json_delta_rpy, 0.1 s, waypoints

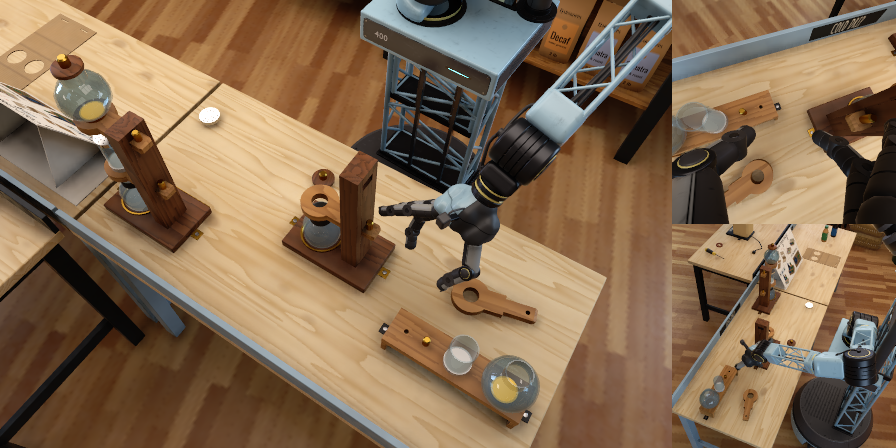R 564 329 203, 47 -21 -86, -35 -94 4, 77, tips 0 -51 176, 30 125 157, 0 49 178, -30 124 157. Camera 1036 487 1116, -40 -33 -86, -61 80 -2

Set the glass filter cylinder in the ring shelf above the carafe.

{"arm": {"position": {"x": 13.8, "y": 23.1, "z": -5.0}, "rotation": {"roll": 0.1, "pitch": -1.3, "yaw": 15.7}, "grip": 0.51, "thumb": {"thumb_x": 0.0, "thumb_y": -0.6, "thumb_z": 0.0}, "index": {"index_x": 0.0, "index_y": 1.2, "index_z": -0.4}, "middle": {"middle_x": 0.0, "middle_y": -0.1, "middle_z": 0.0}, "ring": {"ring_x": 0.0, "ring_y": -0.8, "ring_z": 0.7}}}
